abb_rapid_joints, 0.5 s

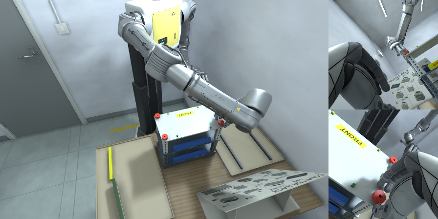R joints 85 41 -105 49 -39 94 42, 647 -194 280, 1 2 -100, -89 46 0, 33, tips 14 26 134, 26 75 136, 7 75 136, -11 44 71. L joints -27 30 -44 124 28 21 -25, 370 81 163, 75 -52 -42, -34 24 -91, 19, tips 12 -8 134, 22 -42 120, 5 -43 116, -11 -41 115. Torso joints 929. Base. Camera 825 -733 871, -50 50 -71, 72 70 -2
T_ROB_R: MoveAbsJ [84.8,41.0,-105.0,49.2,-38.7,93.6,42.0], vmax, fine, tool0;
T_ROB_R: g_MoveTo 33.2;
T_ROB_R: Set_thumb [14.5,25.7,134.1];
T_ROB_R: Set_index [26.0,74.8,135.5];
T_ROB_R: Set_middle [6.5,75.4,135.6];
T_ROB_R: Set_ring [-10.6,43.7,71.1];
T_ROB_L: MoveAbsJ [-26.5,30.3,-43.9,123.6,27.7,20.6,-25.5], vmax, fine, tool0;
T_ROB_L: g_MoveTo 18.6;
T_ROB_L: Set_thumb [11.6,-7.9,133.6];
T_ROB_L: Set_index [21.7,-41.9,119.7];
T_ROB_L: Set_middle [5.4,-43.4,116.2];
T_ROB_L: Set_ring [-11.0,-41.1,115.2];
Set_torso [928.7];
Set_base [0.0,0.0,0.0];

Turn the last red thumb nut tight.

T_ROB_R: MoveAbsJ [92.4,32.0,-112.4,49.9,-60.7,103.0,-4.4], vmax, fine, tool0;
T_ROB_R: g_MoveTo 33.5;
T_ROB_R: Set_thumb [14.2,25.2,134.1];
T_ROB_R: Set_index [25.7,74.4,135.6];
T_ROB_R: Set_middle [6.6,75.2,135.6];
T_ROB_R: Set_ring [-10.6,43.7,71.4];
T_ROB_L: MoveAbsJ [-26.3,30.4,-44.2,122.9,27.7,21.3,-25.4], vmax, fine, tool0;
T_ROB_L: Set_thumb [11.3,-7.8,133.5];
T_ROB_L: Set_index [21.5,-41.6,119.9];
T_ROB_L: Set_middle [5.4,-43.3,116.1];
T_ROB_L: Set_ring [-11.0,-41.0,115.2];
Set_torso [932.1];
Set_base [0.0,-0.1,0.0];
